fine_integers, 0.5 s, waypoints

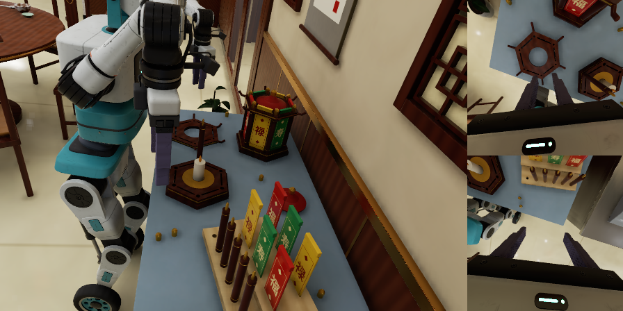R 317 -513 434, 0 0 -100, 32 -95 0, 94. L 299 250 273, 0 0 -100, 64 -77 0, 35. Base. Camera 431 -1027 834, 4 82 -57, 99 5 15
31673,-51329,43413,30992,5051,-18,9404,29944,24992,27342,-29535,-10629,-20,3524,0,0,0

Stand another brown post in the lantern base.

35849,-47576,38549,27826,14536,-71,4165,29934,24982,27349,-29534,-10627,-21,3524,-4,-10,1
